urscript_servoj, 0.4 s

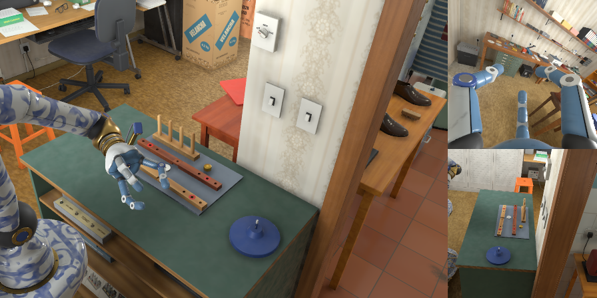R joints 0 -10 0 137 -80 95 -138, 272 -248 453, -17 -98 -8, -98 18 -6, 59, tips 0 -44 147, 29 17 147, -29 17 147. Torso joints 545. Base. Camera -132 -806 1114, 60 51 -61, 69 -72 8
servoj([0.0028, -0.1708, -0.0031, 2.3991, -1.4021, 1.6555, -2.4127])
rq_move(150)
set_thumb([0.000, -0.044, 0.147])
set_index([0.029, 0.017, 0.147])
set_middle([-0.029, 0.017, 0.147])
set_torso([0.545])
set_base([0.000, 0.000, 0.0000])

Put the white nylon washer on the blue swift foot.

servoj([0.0034, -0.1736, -0.0039, 2.4008, -1.4026, 1.6548, -2.4133])
rq_move(189)
set_thumb([0.000, -0.032, 0.146])
set_index([0.022, 0.013, 0.144])
set_middle([-0.022, 0.013, 0.144])
set_base([0.078, -0.028, 0.0708])
